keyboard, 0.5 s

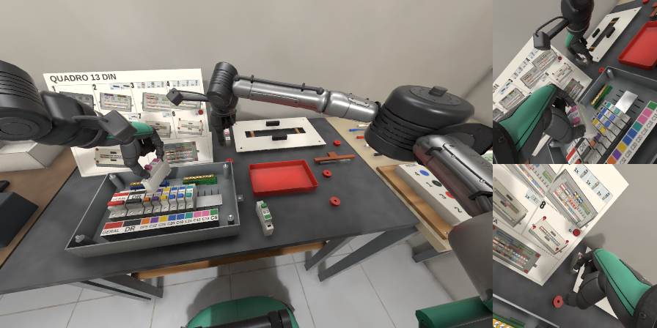R -78 324 440, 0 100 -2, -17 2 98, 35, tips 15 13 125, 15 81 125, 7 44 74, -10 41 65, -21 39 59. L -209 277 261, 0 100 -1, -20 -1 -98, 23, tips 15 -20 124, 15 -72 125, 6 -45 63, -10 -42 56, -22 -42 51. Base. Head -9 38. Camera 426, 2 72 70, 100 -2 0

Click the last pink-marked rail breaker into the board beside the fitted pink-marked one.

R> d9 w88 q1 ring 0 -1 1 L> d81 f7 s10 q18 x15
